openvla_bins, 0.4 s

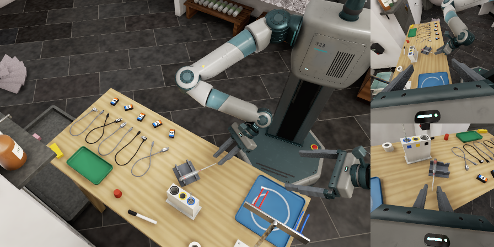R 145 152 1201, -62 67 40, -42 -72 56, 30. L 359 149 897, -67 4 74, 52 -69 50, 128. Camera 1133, -2 -59 -81

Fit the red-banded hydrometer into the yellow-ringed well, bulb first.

128 128 129 130 128 127 60 128 128 128 128 128 128 255
